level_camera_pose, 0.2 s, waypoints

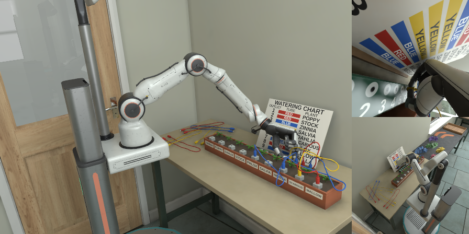R 485 712 1277, 2 69 -72, 100 0 2, 0, tips 21 52 155, 26 79 158, 9 64 89, -14 61 79, -31 59 72. Base. Camera 1558, -3 33 94, 100 10 0
R621678569502569428600500502000t500500500i500500500m500500500r500500500l500500500 B500500500

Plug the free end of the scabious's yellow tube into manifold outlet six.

R621679569501569428600500502000t508527485i506472479r500500499l500501499
